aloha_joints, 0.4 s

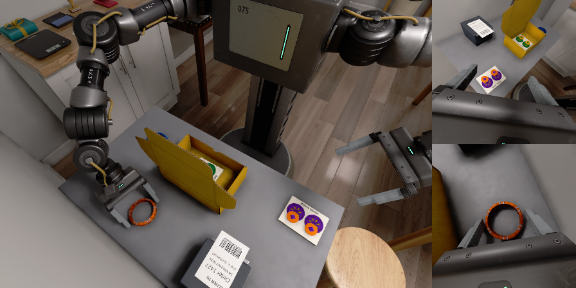R joints 93 13 -117 61 -33 29 -107, 683 -48 18, 9 56 -82, 99 -17 0, 88. L joints 70 102 -61 137 -41 20 -94, 383 368 204, 47 -63 -62, -80 -59 -1, 110. Torso joints 641. Base. Camera 730 260 640, -47 -34 -82, -57 82 -2
[1.226, 1.787, -1.057, 2.383, -0.720, 0.356, -1.642, 1.00, 1.618, 0.228, -2.050, 1.065, -0.576, 0.512, -1.861, 0.80, 0.641, 0.000, 0.000, 0.000]

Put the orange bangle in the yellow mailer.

[1.226, 1.788, -1.057, 2.383, -0.720, 0.356, -1.642, 1.00, 1.618, 0.228, -2.050, 1.066, -0.576, 0.512, -1.860, 0.66, 0.641, 0.000, 0.000, 0.000]
